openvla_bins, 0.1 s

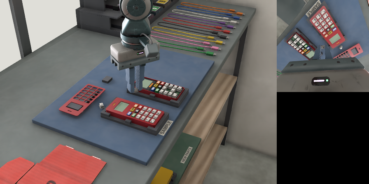R -9 -15 877, -1 82 57, -87 26 -41, 12. Camera 556, 0 -82 -57

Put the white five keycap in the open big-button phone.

145 125 135 128 105 112 18
